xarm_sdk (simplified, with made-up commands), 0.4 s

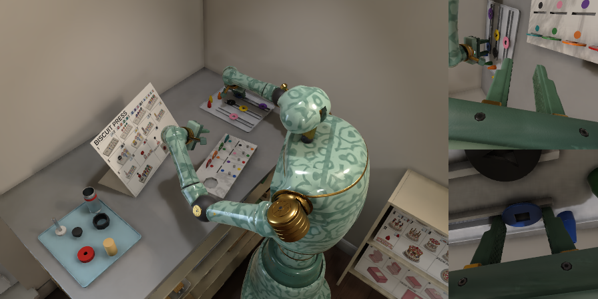R 479 -664 24, -13 -48 -87, 97 -24 -1, 45. L 481 -146 188, -28 -77 -58, 20 54 -82, 26. Base. Camera 86 825 1215, 21 -65 -73, -95 -32 2
right.set_servo_cartesian([479.4, -663.7, 24.1, -179.6, 30.0, 76.3])
right.set_gripper_position(345)
left.set_servo_cartesian([480.9, -145.6, 188.3, -125.1, 0.3, 159.5])
left.set_gripper_position(203)
base.move(0.0, 0.0, 0.0)

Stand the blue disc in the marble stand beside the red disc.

right.set_servo_cartesian([483.6, -655.8, 53.6, -180.8, 30.0, 79.0])
right.set_gripper_position(316)
left.set_servo_cartesian([481.0, -145.4, 188.3, -125.1, 0.3, 159.5])
base.move(0.0, -0.1, 0.0)
